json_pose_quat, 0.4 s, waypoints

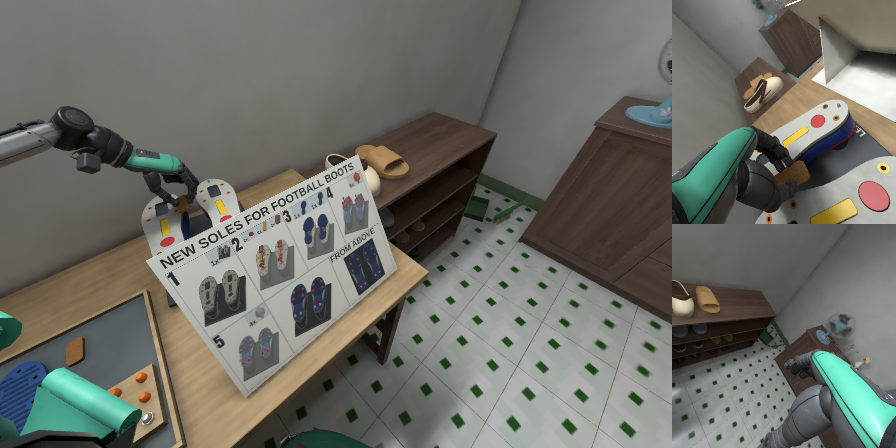R 480 -335 551, 0 0 -100, 100 0 0, 96, tips 15 -12 123, 21 106 124, 4 106 125, -13 107 122, -28 104 102. L 452 558 169, -2 1 -100, -79 61 2, 16, tips 15 -33 124, 23 -63 125, 6 -64 125, -10 -43 56, -22 -42 51. Base. Head 20 39. Camera 127 29 555, 66 27 -70, 34 -94 -4
{"right": {"position": [0.480, -0.335, 0.551], "rotation": [0.001, -0.706, -0.708, 0.001], "gripper": 0.096, "thumb": [0.015, -0.012, 0.123], "index": [0.021, 0.106, 0.124], "middle": [0.004, 0.106, 0.125], "ring": [-0.013, 0.107, 0.122], "little": [-0.028, 0.104, 0.102]}, "left": {"position": [0.452, 0.558, 0.169], "rotation": [0.008, 0.440, -0.898, -0.007], "gripper": 0.016, "thumb": [0.015, -0.033, 0.124], "index": [0.023, -0.063, 0.125], "middle": [0.006, -0.064, 0.125], "ring": [-0.010, -0.043, 0.056], "little": [-0.022, -0.042, 0.051]}, "base": [0.000, 0.000, 0.000], "head": [0.349, 0.681]}

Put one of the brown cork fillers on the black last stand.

{"right": {"rotation": [0.002, -0.706, -0.708, 0.001]}, "left": {"position": [0.536, 0.550, 0.163], "rotation": [0.003, 0.431, -0.902, -0.009], "gripper": 0.001, "thumb": [0.017, -0.046, 0.120], "index": [0.023, -0.058, 0.123], "middle": [0.006, -0.058, 0.123], "little": [-0.021, -0.042, 0.051]}}
